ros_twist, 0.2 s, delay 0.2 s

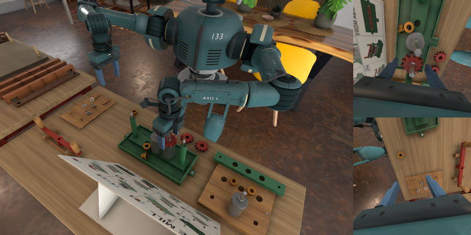R 330 -305 1016, 1 0 -100, 99 -16 1, 70. L 463 21 942, 0 1 -100, -98 22 0, 70. Base. Camera 846 181 1475, -66 -24 -72, -38 92 5

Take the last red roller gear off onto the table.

right_twist: {linear: {x: 0.000, y: 0.000, z: 0.000}, angular: {x: 0.00, y: 0.00, z: 0.00}}
right_gripper: {position: 0.070}
left_twist: {linear: {x: 0.000, y: 0.000, z: 0.000}, angular: {x: 0.00, y: 0.00, z: 0.00}}
left_gripper: {position: 0.070}
cmd_vel: {linear: {x: 0.000, y: 0.000}, angular: {z: 0.00}}
